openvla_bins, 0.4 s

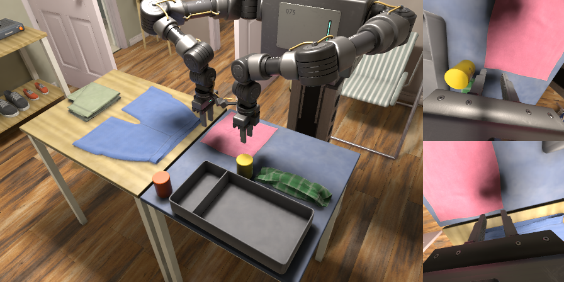R -16 -81 1296, 7 74 67, -59 57 -57, 33. L 131 -17 1208, 7 74 67, 58 -58 57, 33. Camera 913, -7 -74 -67

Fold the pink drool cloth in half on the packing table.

127 165 154 129 128 129 76 126 167 154 128 129 129 76
